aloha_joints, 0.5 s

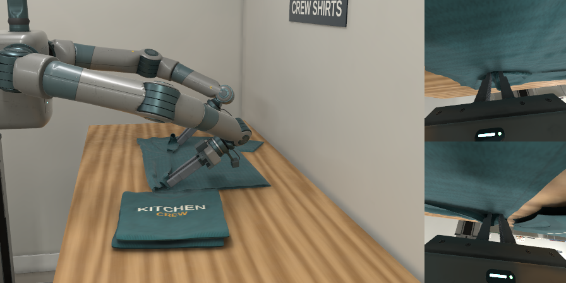R joints 81 27 -108 66 -54 110 -141, 512 -230 24, -82 0 -58, 0 -100 1, 20. L joints 85 21 -112 49 -58 109 -153, 596 253 26, -71 0 -71, 1 -100 -1, 21. Torso joints 685. Base. Camera 369 -1788 564, 17 95 -26, 99 -17 0
[1.477, 0.373, -1.958, 0.863, -1.011, 1.901, -2.672, 0.17, 1.421, 0.466, -1.894, 1.153, -0.946, 1.919, -2.456, 0.16, 0.685, 0.000, 0.000, 0.000]

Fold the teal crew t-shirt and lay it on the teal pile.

[1.477, 0.365, -1.953, 0.837, -1.015, 1.904, -2.691, 0.24, 1.419, 0.450, -1.889, 1.113, -0.948, 1.938, -2.484, 0.23, 0.685, 0.000, 0.000, 0.000]
